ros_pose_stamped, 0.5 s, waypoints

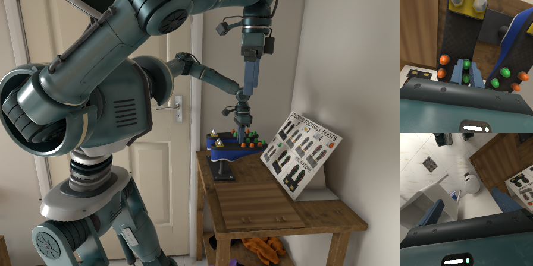R 413 52 487, 0 0 -100, 0 100 0, 110. L 338 553 168, 1 0 -100, -39 92 0, 17. Base. Camera 475 -613 583, -26 91 -32, 96 28 2
right_pose: {position: {x: 0.4131, y: 0.0519, z: 0.4873}, orientation: {x: 0.000, y: 1.000, z: 0.000, w: 0.000}}
right_gripper: {position: 0.1100}
left_pose: {position: {x: 0.3381, y: 0.5527, z: 0.1683}, orientation: {x: -0.198, y: 0.980, z: -0.001, w: 0.003}}
left_gripper: {position: 0.0167}
base: {forward: 0.0000, left: 0.0000, turn_left: 0.000}

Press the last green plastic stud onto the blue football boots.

right_pose: {position: {x: 0.4131, y: 0.0525, z: 0.4870}, orientation: {x: 0.000, y: 1.000, z: 0.000, w: 0.000}}
left_pose: {position: {x: 0.3376, y: 0.5522, z: 0.1483}, orientation: {x: -0.198, y: 0.980, z: -0.002, w: 0.002}}
left_gripper: {position: 0.0000}
base: {forward: -0.0001, left: -0.0001, turn_left: 0.000}
